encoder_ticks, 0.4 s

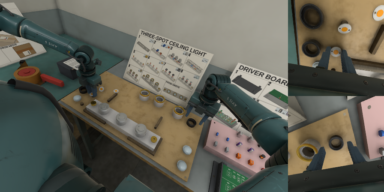R joints 90 42 -100 77 -88 80 -138, 548 -270 48, 0 0 -100, -14 -99 0, 57. L joints 101 51 -120 113 -92 68 -122, 413 226 21, 0 0 -100, -4 -100 0, 27. Torso joints 304. Base. Camera 87 -194 512, 66 28 -70, 49 -86 13
3070,2524,911,2920,1049,2963,482,57,3201,2625,686,3331,1007,2822,659,27,304,0,0,2048

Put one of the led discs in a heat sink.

3070,2524,912,2921,1049,2962,483,57,3221,2629,699,3347,1023,2844,666,0,304,0,0,2048
